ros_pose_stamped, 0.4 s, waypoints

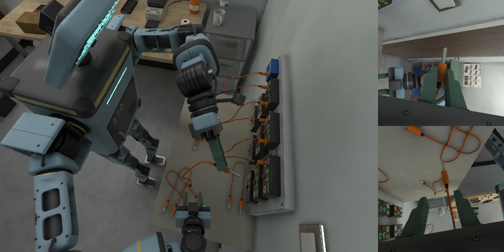R 447 -273 167, -14 74 -66, -98 -19 0, 41. L 498 -228 479, 48 -75 -44, -15 -57 81, 13. Base. Camera 449 -366 896, -10 46 -88, 98 22 0
right_pose: {position: {x: 0.4471, y: -0.2726, z: 0.1673}, orientation: {x: -0.704, y: 0.578, z: 0.318, w: 0.264}}
right_gripper: {position: 0.0413}
left_pose: {position: {x: 0.4978, y: -0.2279, z: 0.4791}, orientation: {x: 0.848, y: 0.052, z: 0.257, w: 0.460}}
left_gripper: {position: 0.0126}
base: {forward: 0.0000, left: 0.0000, turn_left: 0.000}

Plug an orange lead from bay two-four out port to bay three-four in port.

right_pose: {position: {x: 0.4471, y: -0.2725, z: 0.1673}, orientation: {x: -0.704, y: 0.577, z: 0.318, w: 0.265}}
left_pose: {position: {x: 0.4975, y: -0.2278, z: 0.4791}, orientation: {x: 0.848, y: 0.052, z: 0.257, w: 0.461}}
left_gripper: {position: 0.0000}
